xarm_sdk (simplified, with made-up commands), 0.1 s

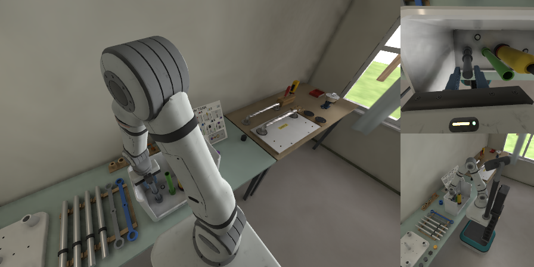R 384 132 207, 0 0 -100, 9 -100 0, 30. Base. Head -32 45. Camera -7 107 848, 60 -37 -71, -53 -85 0
arm.set_servo_cartesian([383.9, 132.3, 206.9, 179.9, 0.2, 5.3])
arm.set_gripper_position(231)
base.move(0.0, 0.0, 0.0)
head.move(-31.8, 44.9)

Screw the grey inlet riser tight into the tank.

arm.set_servo_cartesian([383.9, 132.3, 207.5, 179.9, 0.1, 5.2])
arm.set_gripper_position(113)
head.move(-31.7, 44.9)
